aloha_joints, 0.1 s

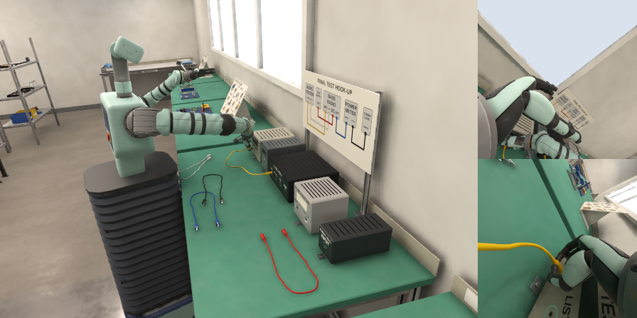R joints 80 26 -87 59 108 -36 -29, 600 6 888, 25 -6 -96, 23 97 0, 1, tips 15 29 90, 16 48 91, 6 38 52. L joints 31 66 -1 117 121 -32 80, 467 196 1312, -2 -98 18, -100 2 3, 81, tips 13 10 103, 18 -89 104, 3 -89 105. Torso joints 294. Base. Camera -135 -1375 1553, 40 82 -42, 88 -46 -7
[0.548, 1.158, -0.014, 2.045, 2.111, -0.562, 1.405, 1.00, 0.013, 0.010, 0.103, 0.018, -0.089, 0.104, 0.003, -0.089, 0.105, 1.396, 0.454, -1.521, 1.035, 1.878, -0.632, -0.513, 0.01, 0.015, 0.029, 0.090, 0.016, 0.048, 0.091, 0.006, 0.038, 0.052, 0.294, 0.000, 0.000, 0.000]

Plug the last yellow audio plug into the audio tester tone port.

[0.551, 1.158, -0.018, 2.042, 2.109, -0.562, 1.405, 1.00, 0.013, 0.010, 0.103, 0.018, -0.089, 0.104, 0.003, -0.089, 0.105, 1.387, 0.450, -1.506, 1.012, 1.894, -0.643, -0.540, 0.00, 0.017, 0.046, 0.080, 0.020, 0.031, 0.079, 0.006, 0.038, 0.053, 0.294, 0.000, 0.000, 0.000]
